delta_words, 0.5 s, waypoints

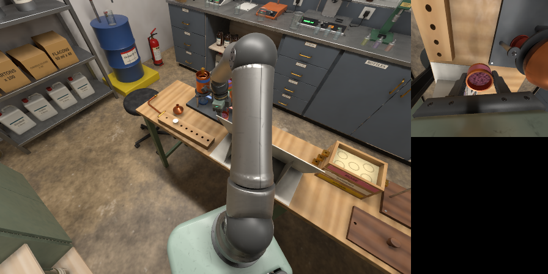R 90 643 626, 15 99 -7, 42 0 91, 55. Base. Head -21 53. Camera 765, 0 80 60, 100 0 0

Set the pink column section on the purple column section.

R right 42 up 153 away 59 ccw 5 close 9
